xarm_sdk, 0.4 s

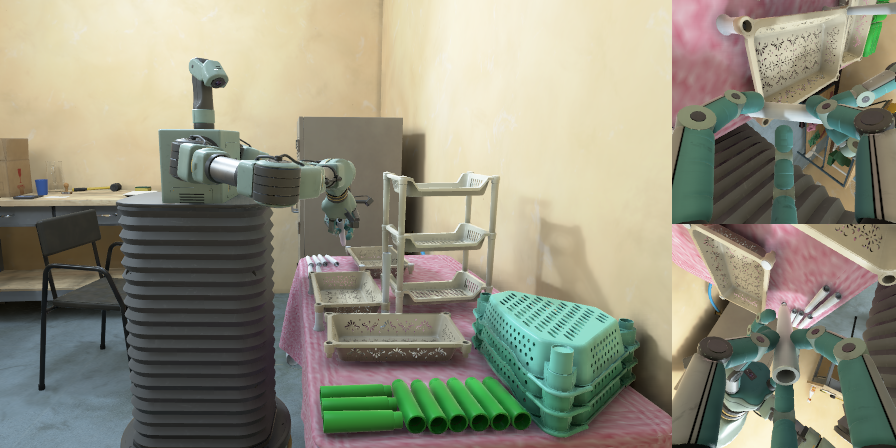R 437 -62 207, 9 71 -70, -100 7 -6, 12, tips 0 -13 145, 13 8 145, -11 7 145. L 440 -9 180, 0 -69 -72, 50 -63 60, 35, tips 0 32 147, 30 -12 146, -11 -7 144. Base. Camera 410 -1449 459, 1 98 -17, 100 -1 1
right.set_servo_cartesian([437.0, -62.0, 206.5, -175.1, 45.2, -90.3])
right.set_gripper_position(69)
right.move_thumb(0.0, -13.0, 144.7)
right.move_index(12.6, 7.9, 145.1)
right.move_middle(-11.3, 7.1, 145.1)
left.set_servo_cartesian([440.2, -8.7, 180.3, 140.3, 20.3, 22.4])
left.set_gripper_position(208)
left.move_thumb(0.0, 31.5, 147.3)
left.move_index(29.5, -12.1, 146.4)
left.move_middle(-11.0, -6.5, 144.1)
base.move(0.0, 0.0, 0.0)

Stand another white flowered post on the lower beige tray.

right.set_servo_cartesian([427.3, -110.8, 213.0, -176.1, 38.7, -91.0])
right.set_gripper_position(222)
right.move_thumb(0.0, 19.4, 120.8)
right.move_index(-25.9, -15.3, 106.1)
right.move_middle(26.5, -15.1, 106.3)
left.set_servo_cartesian([427.0, 45.2, 178.5, 149.7, 17.2, 26.9])
left.set_gripper_position(234)
left.move_thumb(0.0, 29.0, 146.3)
left.move_index(24.5, -13.1, 146.4)
left.move_middle(-23.0, -13.5, 146.1)
base.move(0.0, -0.1, 0.0)
